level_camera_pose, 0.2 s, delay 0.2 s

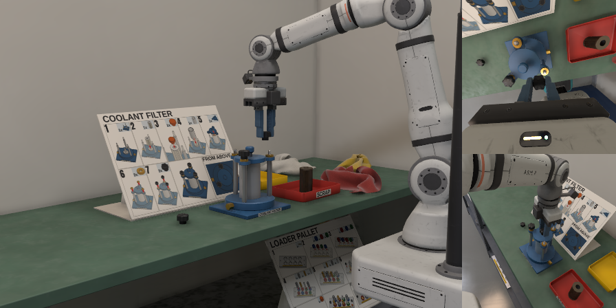R 90 191 1558, 0 100 -1, 81 1 58, 25. Camera 401, 0 16 99, 100 1 0
R523548639500600499581501558025

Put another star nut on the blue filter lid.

R525553642500600499569501573016
